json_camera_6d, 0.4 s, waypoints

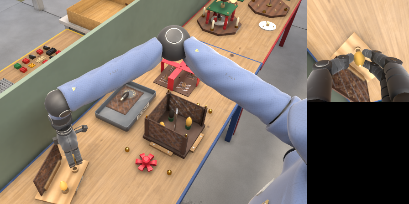R -334 229 1229, -2 70 72, 48 64 -60, 18, tips 0 -20 176, 15 20 178, -15 20 178. Base. Camera 1161, 2 -70 -72
{"arm": {"position": [-0.334, 0.229, 1.229], "rotation": [0.879, -0.328, 0.346, 0.477, 0.638, -0.604], "gripper": 0.018, "thumb": [0.000, -0.020, 0.176], "index": [0.015, 0.020, 0.178], "middle": [-0.015, 0.020, 0.178]}, "base": [0.000, 0.000, 0.000]}

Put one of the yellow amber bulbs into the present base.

{"arm": {"position": [-0.194, 0.150, 1.218], "rotation": [0.684, -0.514, 0.517, 0.729, 0.499, -0.469], "gripper": 0.003, "thumb": [0.000, -0.012, 0.173], "index": [0.015, 0.014, 0.175], "middle": [-0.015, 0.013, 0.176]}, "base": [0.000, 0.000, 0.000]}
